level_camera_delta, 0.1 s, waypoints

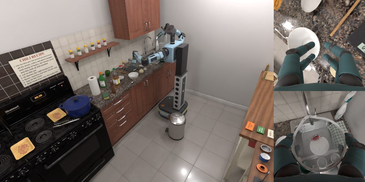R 350 678 2651, -38 75 54, 82 0 57, 112, tips 19 -67 128, 19 67 129, -19 60 133, -19 -62 132. L -154 947 2031, -26 94 -22, 1 22 97, 21, tips 18 19 131, 19 -19 131, -19 -19 131, -19 19 131. Base. Camera 1984, -6 56 83, 100 10 0

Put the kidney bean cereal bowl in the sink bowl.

R501500500500500500491t498520505i502470505m502441496r502561498 L500560484500500501500t500500500i500500500m500500500r500500500 B501500501
